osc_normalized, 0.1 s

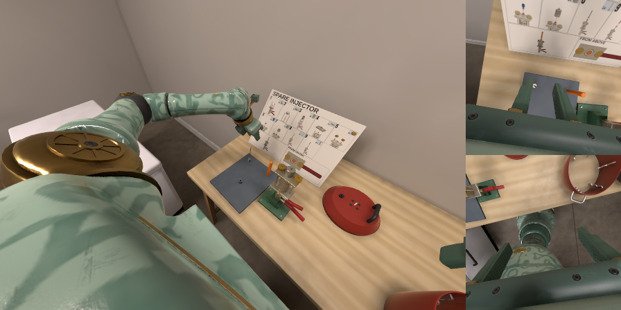R 305 -149 430, 0 0 -100, 0 -100 0, 110. L 529 347 189, 47 -6 -88, -8 -100 3, 33. Base. Camera 117 56 622, 47 47 -75, 71 -70 0

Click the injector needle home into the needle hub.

[0.000, 0.000, 0.000, 0.000, 0.000, 0.000, -1.00, 0.002, 0.007, -0.062, 0.003, -0.003, 0.003, 0.40, 0.000, 0.000, 0.000]
